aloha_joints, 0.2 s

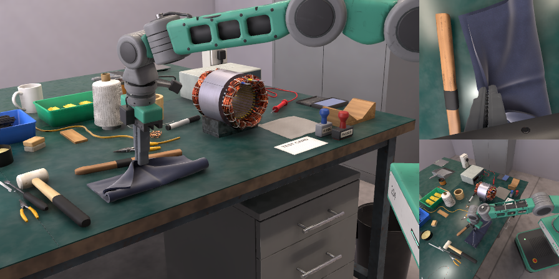R joints 11 49 21 36 13 66 112, 717 -174 804, 12 -12 -99, -69 70 -17, 3. Torso joints 414. Camera 382 785 1194, 17 -93 -33, -99 -16 -5
[0.199, 0.851, 0.364, 0.630, 0.223, 1.146, 1.956, 0.02, 0.414]

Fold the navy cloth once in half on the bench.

[0.200, 0.868, 0.363, 0.620, 0.232, 1.115, 1.947, 0.00, 0.414]
